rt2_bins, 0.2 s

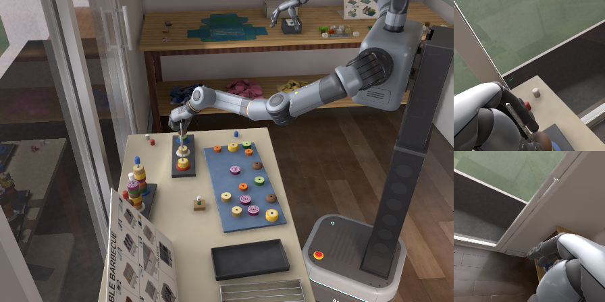R 541 -271 394, 0 0 -100, 100 0 0, 96, tips 17 -13 122, 29 106 123, 6 107 125, -18 107 121. L 781 264 96, 12 -23 -97, -89 -45 -1, 13, tips 17 -32 123, 25 -62 124, 6 -61 124, -13 -40 67. Base. Camera -119 1554 1121, 37 -71 -60, -89 -46 -1

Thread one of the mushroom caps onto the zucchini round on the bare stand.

0 128 128 128 128 128 128 0 128 128 128 128 128 128 128 128 128 128 128 128 128 128 116 128 128 128 221 128 128 128 128 128 128 128 128 129 128 128 128 128 128 128
